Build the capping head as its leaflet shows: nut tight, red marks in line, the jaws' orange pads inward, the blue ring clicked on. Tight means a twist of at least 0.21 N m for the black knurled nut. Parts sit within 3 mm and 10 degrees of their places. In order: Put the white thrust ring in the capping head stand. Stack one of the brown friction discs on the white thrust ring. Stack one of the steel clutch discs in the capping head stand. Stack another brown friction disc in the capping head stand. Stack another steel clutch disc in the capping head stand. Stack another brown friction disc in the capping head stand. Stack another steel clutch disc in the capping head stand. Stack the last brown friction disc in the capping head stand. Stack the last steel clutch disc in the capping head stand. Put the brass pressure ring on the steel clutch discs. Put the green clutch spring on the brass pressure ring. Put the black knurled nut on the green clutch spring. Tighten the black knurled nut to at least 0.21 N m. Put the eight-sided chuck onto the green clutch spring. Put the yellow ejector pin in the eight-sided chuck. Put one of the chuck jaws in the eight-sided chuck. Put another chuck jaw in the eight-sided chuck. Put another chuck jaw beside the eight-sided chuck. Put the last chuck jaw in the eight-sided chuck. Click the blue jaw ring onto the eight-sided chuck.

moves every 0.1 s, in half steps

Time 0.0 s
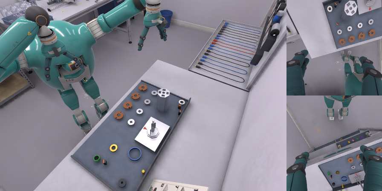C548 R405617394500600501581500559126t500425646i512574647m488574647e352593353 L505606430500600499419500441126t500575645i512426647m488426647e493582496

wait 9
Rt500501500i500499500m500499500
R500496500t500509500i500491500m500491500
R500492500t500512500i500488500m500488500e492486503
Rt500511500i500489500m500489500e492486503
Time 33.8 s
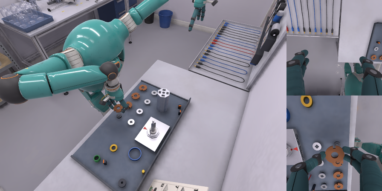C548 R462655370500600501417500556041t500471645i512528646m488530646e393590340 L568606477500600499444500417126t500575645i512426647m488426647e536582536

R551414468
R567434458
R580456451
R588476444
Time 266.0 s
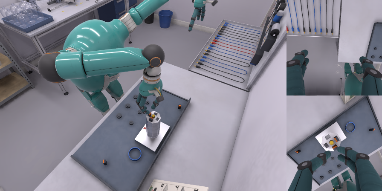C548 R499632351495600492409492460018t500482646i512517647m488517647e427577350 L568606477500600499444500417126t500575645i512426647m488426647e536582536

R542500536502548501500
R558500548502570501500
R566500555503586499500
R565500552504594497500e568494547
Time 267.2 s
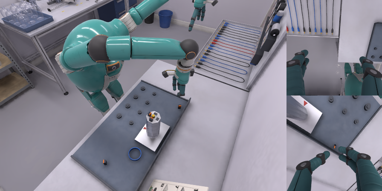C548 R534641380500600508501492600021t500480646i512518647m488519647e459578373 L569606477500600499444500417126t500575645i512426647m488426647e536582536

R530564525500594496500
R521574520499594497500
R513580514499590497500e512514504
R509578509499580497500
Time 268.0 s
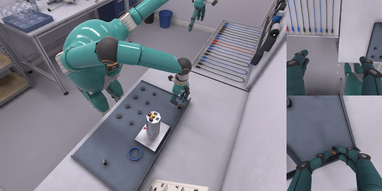C548 R539665384508600502579492560021t500480646i512518647m488519647e464582377 L569606477500600499444500417126t500575645i512426647m488426647e536582536

hold
R500498500
hold
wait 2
R502506501
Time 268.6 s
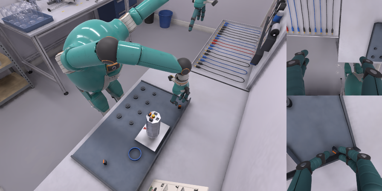C548 R539665384508600502580492560021t500480646i512518647m488519647e464581377 L569606477500600499444500417126t500575645i512426647m488426647e536582536

R502514501
R501526503
R501532503
R502528501
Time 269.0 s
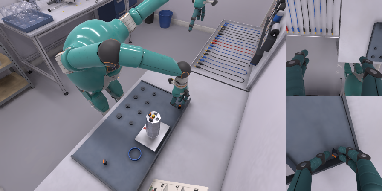C548 R539671385508600502580493560021t500480646i512518647m488519647e465584377 L569606477500600499444500417126t500575645i512426647m488426647e536582536

R500518500
R500508500
hold
hold
Rt500505500i500495500m500496500
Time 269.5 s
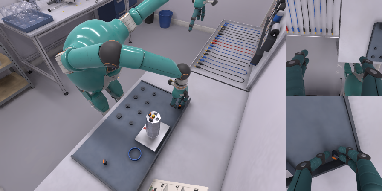C548 R539672385508600502580493560021t500480646i512518647m488519647e466585377 L569606477500600499444500417126t500575645i512426647m488426647e536582536

Ri500494500m500495500
Rt500505500i500494500m500495500
R500500500t500505500i500494500m500495500
Rt500505500i500494500m500495500
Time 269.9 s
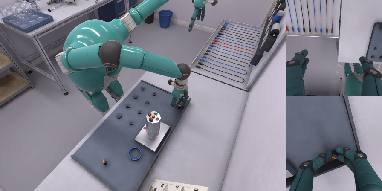C548 R539672385508600502580493560009t500486646i512511647m488514647e466585377 L569606477500600499444500417126t500575645i512426647m488426647e536582536

Rt500503500i500494500m500499500
Rt500500499i500494499
Rt500504498i500498498m500495498
Rt500507497i500497498m500492497
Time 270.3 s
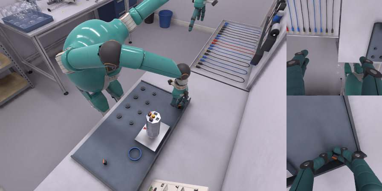C548 R539672385508600502580493560005t500488645i512505646m488514647e466585377 L569606477500600499444500417126t500575645i512426647m488426647e536582536

Rt500510496i500496497m500491496
Rm500491497
Rt500507497i500498499
hold
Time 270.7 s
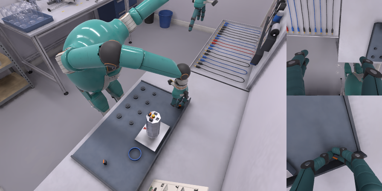C548 R539672385508600502580493560001t500490645i512502644m488514647e466585377 L569606477500600499444500417126t500575645i512426647m488426647e536582536

Rm500490496
hold
R500498500
R500488500500492500500
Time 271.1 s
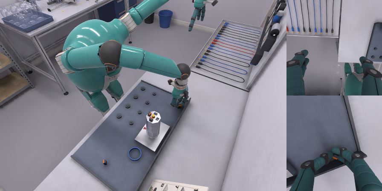C548 R539672385508600502579493561001t500490645i512502644m488514647e466585377 L569606477500600499444500417126t500575645i512426647m488426647e536582536

R500472500500482500500
R500448500498462499500
R500428500498442499500
R501414498499426502500
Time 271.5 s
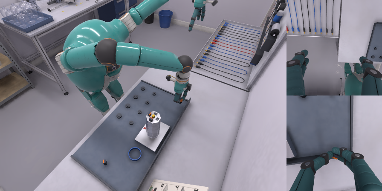C548 R539659385507600504554493584001t500490645i512502644m488514647e463582375 L568606477500600499444500417126t500575645i512426647m488426647e536582536

R501408498499414502500
R501410498500410500500
R499416497500410500500
R497420496497408501500
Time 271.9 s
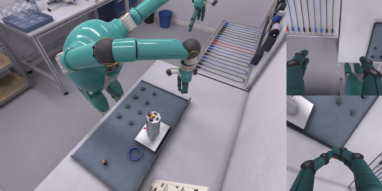C548 R539640384503600508491493599001t500490645i512502644m488514647e462581375 L569606477500600499444500417126t500575645i512426647m488426647e536582536

R495424493497408501500
R490428486498410499500
R485434481500410500500
R479438471499408502500
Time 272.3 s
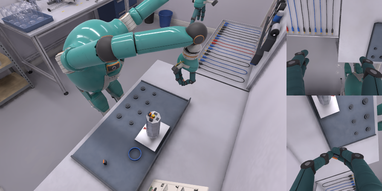C548 R536625381497600508430493571001t500490645i512502644m488514647e464581378 L568606477500600499444500417126t500575645i512426647m488426647e536582536

R473446466497408501500
R468458458498410499500
R462466451500408500500
R459476445499408502500e472488476
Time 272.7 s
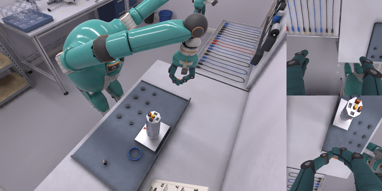C548 R529616371494600504401493511001t500490645i512502644m488514647e462579376 L568606477500600499444500417126t500575645i512426647m488426647e536582536

R457486444497410501500e464486465
R455494443497408501500e457488457
R454500440499408502500
R452502437500410500500
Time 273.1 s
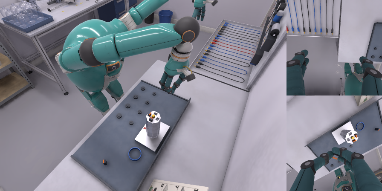C548 R519615358492600498417493445001t500490645i512502644m488514647e453577368 L569606477500600499444499417126t500575645i512426647m488426647e536582536

R450508436500410500500t500505498m500489496
R453524439498410499500
R456546446497412501500
R468564461499420502500
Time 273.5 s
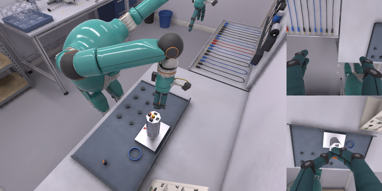C548 R509622345495600493468492405001t500490645i512502644m488514647e440580355 L568606477500600499444499417126t500575645i512426647m488426647e536582536

R484570478500432500500e462526464
R494556490500454500500
R496536498500474500500
R500516500
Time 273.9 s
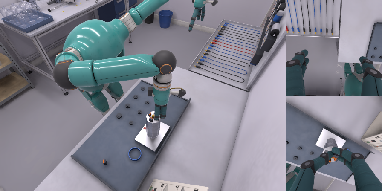C548 R507633343497600493498492400001t500490645i512502644m488514647e435584349 L569606477500600499444499417126t500575645i512426647m488426647e536582536

R500504500500498500500
hold
hold
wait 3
R503504504497498501500
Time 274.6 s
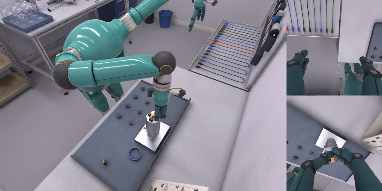C548 R507633343497600492498492400001t500490645i512502644m488514647e435584349 L569606477500600499444500417126t500575645i512426647m488426647e536582536

R503510504495498502500
R504512502
R500510500
R500506500
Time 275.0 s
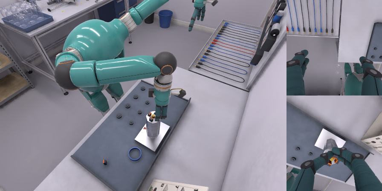C548 R508635344496599490499490401001t500490645i512502644m488514647e435585349 L569606477500600499444500417126t500575645i512426647m488426647e536582536

hold
hold
R500500500
hold
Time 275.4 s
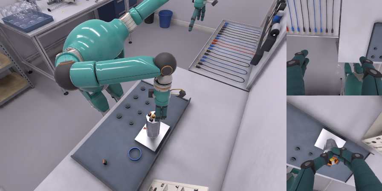C548 R508635344497599490499490401001t500490645i512502644m488514647e435585349 L569606477500600499444500417126t500575645i512426647m488426647e536582536

R500502500
R500506500
R500508500
R500506500
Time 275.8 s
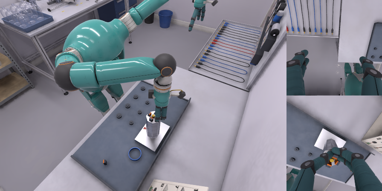C548 R508636343497599490499490401001t500490645i512502644m488514647e435585349 L569606477500600499444500417126t500575645i512426647m488426647e536582536

R500504500
hold
hold
hold
Rt500503499m500494498
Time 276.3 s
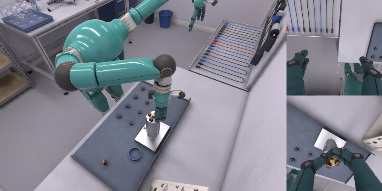C548 R508637343497599490499490400001t500490645i512502644m488514647e435586349 L569606477500600499444500417126t500575645i512426647m488426647e536582536

Rt500501500m500499500
Rt500498500i500502500m500502500
Rt500497500i500503500m500503500
Rt500496499i500505500m500504499
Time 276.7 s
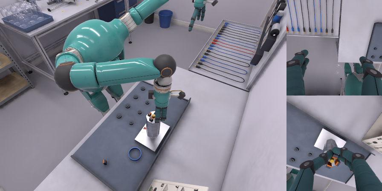C548 R508637343497599490499490400006t500487645i512504644m488516647e435586349 L569606477500600499444500417126t500575645i512426647m488426647e536582536

Rt500497500
Ri500507501m500501500
Ri500507502m500498500
Rt500499500i500507502
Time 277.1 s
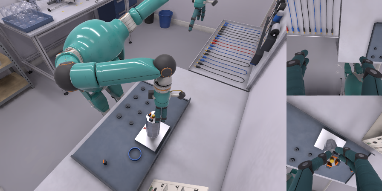C548 R508637343497599490499490400013t500485645i512511645m488517647e435586349 L569606477500600499444500417126t500575645i512426647m488426647e536582536

hold
Ri500503501
hold
R500494500
R500486500
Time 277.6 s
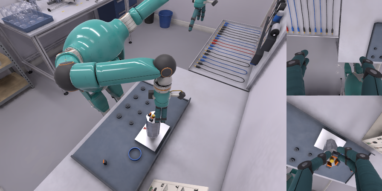C548 R508636343497599490499490400014t500484645i512515646m488516647e435586349 L569606477500600499444500417126t500575645i512426647m488426647e536582536

R500480500
R500478500
R500482500
hold
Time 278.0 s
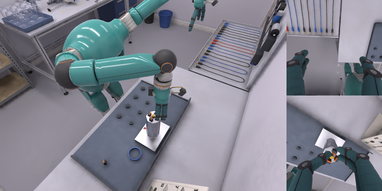C548 R508632344497599490499490400014t500484645i512515646m488516647e436584350 L569606477500600499444500417126t500575645i512426647m488426647e536582536

hold
hold
R495492497500506500500t500496500i500504500m500503500
R484484492500514500500
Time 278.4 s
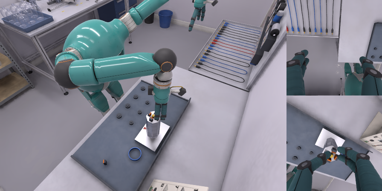C548 R507631343496599490496490401018t500482645i512517646m488517647e435584350 L569606477500600499444500417126t500575645i512426647m488426647e536582536

R460486477500538500500m500502500
R438494463501562498500
R426500457501578498500e436494480
R424502456501588498500e437494483
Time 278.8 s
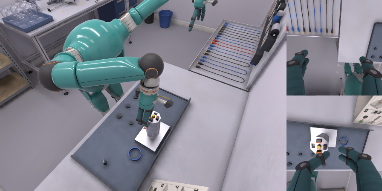C548 R493630335493600493450490414021t500480645i512519646m488518647e425583346 L568606477500600499444499417126t500575645i512426647m488426647e536582536

R427500458501592498500e440500485
R433500460501592498500e446502487
R435500464501592498500e446502490
R435500464501592498500
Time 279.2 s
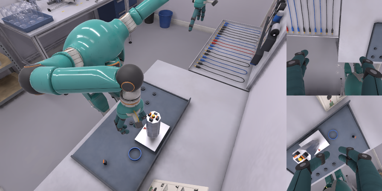C548 R479630327492600498406492466021t500480645i512519646m488518647e412583343 L569606477500600499444499417126t500575645i512426647m488426647e536582536

R438504463501592498500
R440506464500592500500
R441512467500592500500
R442518468498592499500
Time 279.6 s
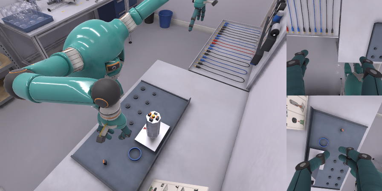C548 R465632319494600503406493534021t500480645i512519646m488518647e401586341 L569606477500600499444499417126t500575645i512426647m488426647e536582536

R444528469498594499500e449512498
R448538470498594499500
R453550473499594502500
R460560477499592502500
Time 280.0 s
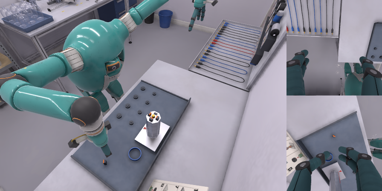C548 R455641313496600505451493587021t500480645i512519646m488518647e390590341 L568606478500600499444499417126t500575645i512426647m488426647e536582536

R471572483499592502500
R478580486500592500500
R486584493500586500500
R495580497499574502500
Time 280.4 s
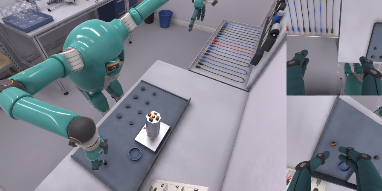C548 R450658311499600506515494599021t500480645i512519646m488518647e384595340 L568606477500600499444500417126t500575645i512426647m488426647e536582536

R498560499499552502500
R500536500498530499500
R500518500498514499500
Re502496501
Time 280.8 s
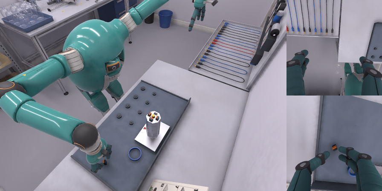C548 R450666311500600505535495594021t500480645i512519646m488518647e383597340 L568606477500600499444500417126t500575645i512426647m488426647e536582536

hold
hold
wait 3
R502506501
R502512501501502498500
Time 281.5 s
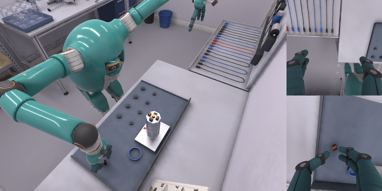C548 R450666311500600505534495594021t500480645i512519646m488518647e384597340 L569606477500600499444500417126t500575645i512426647m488426647e536582536

R502522501
R502528501500502500500
R502524501
R502516501
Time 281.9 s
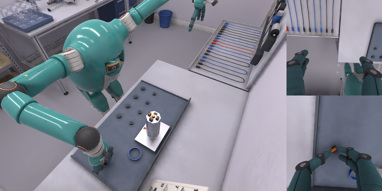C548 R451671311500600505536495593021t500480645i512519646m488518647e385597339 L569606477500600499444500417126t500575645i512426647m488426647e536582536

R500508500
hold
hold
hold
Rt500504500i500496500m500495500
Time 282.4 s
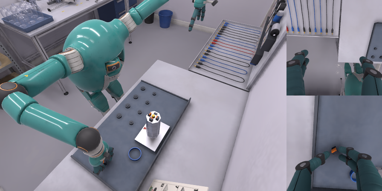C548 R451672311500600505536495593021t500480645i512519646m488518647e385597339 L569606477500600499444500417126t500575645i512426647m488426647e536582536

hold
Rt500504500i500496500m500495500
Rt500504500i500496500m500495500
Rt500504500i500496500m500495500
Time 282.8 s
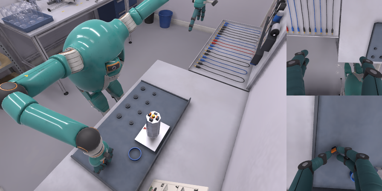C548 R451672311500600505536495593011t500485645i512514646m488512647e385597339 L569606477500600499444500417126t500575645i512426647m488426647e536582536

Rt500504500i500496500m500495500
Rt500502500i500500501m500495500
Rt500499500i500501500m500495500
Rt500502499i500497499m500499499
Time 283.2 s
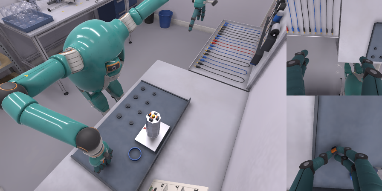C548 R451672311500600505536495593007t500487645i512514647m488507647e385597339 L569606477500600499444500417126t500575645i512426647m488426647e536582536

Rt500505498i500494497m500498498
Rt500509497i500492497m500496497
hold
hold
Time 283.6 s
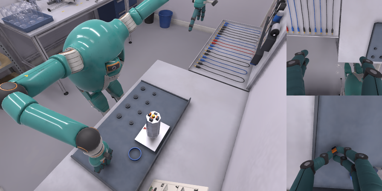C548 R451672311500600505536495593002t500490645i512514647m488503644e385597339 L569606477500600499444500417126t500575645i512426647m488426647e536582536

Ri500491497
hold
Rm500499500
hold
R500494500
R500482500
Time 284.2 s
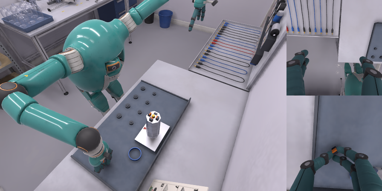C548 R451672311500600505536495593001t500490645i512514647m488502644e385597339 L569606477500600499444500417126t500575645i512426647m488426647e536582536

R500458500
R500432500
R500412500
R500400500e501478507
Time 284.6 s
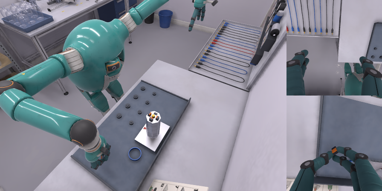C548 R451658311500600505536495593001t500490645i512514647m488502644e383596340 L568606477500600499444500417126t500575645i512426647m488426647e536582536

R504396502502498501500
R510396507502494501500
R521402516500488500500
R535408523499480502500
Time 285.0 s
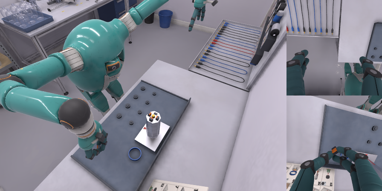C548 R453636313501600506531494595001t500490645i512514647m488502644e386590341 L569606477500600499444500417126t500575645i512426647m488426647e536582536

R550420535499472502500
R566436546500468500500e560458511
R577456551500466500500e565460514
R583472557500464500500e570468514
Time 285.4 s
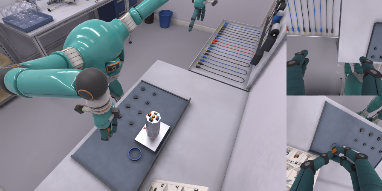C548 R467621322499600505508495600001t500490645i512514647m488502644e399582343 L568606477500600499444500417126t500575645i512426647m488426647e536582536

R582488559500464500500
R585496558500462500500
R585498558500462500500
R586500560500466500500
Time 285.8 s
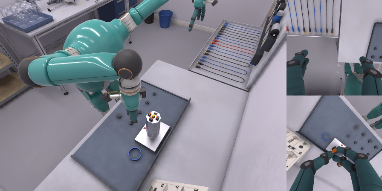C548 R485619335497600505480495598001t500490645i512514647m488502644e416578347 L568606477500600499444500417126t500575645i512426647m488426647e536582536

R586504561498468499500
R586510560500470500500e579494530
R572528551501476498500e562500523
R550554533501486498500
